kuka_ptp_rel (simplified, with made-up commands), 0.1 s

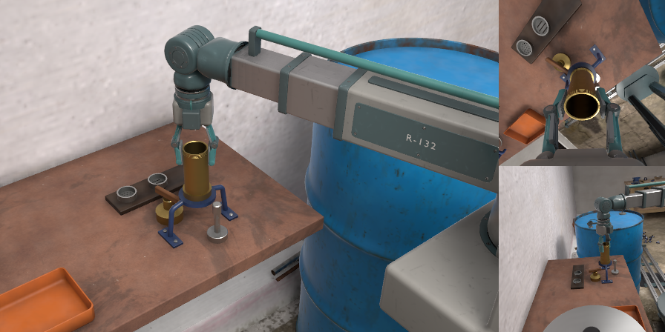R joints -20 91 84 80 0 -91 -120, 635 214 176, 0 0 -100, -64 -77 0, 49. Torso joints 631. Camera -279 803 929, 64 -50 -58, -61 -79 1

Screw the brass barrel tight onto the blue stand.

PTP_REL {A1 0.01, A2 0.00, A3 0.0, A4 0.0, A5 0.01, A6 0.02, A7 11.62}
GRIP(40.5)
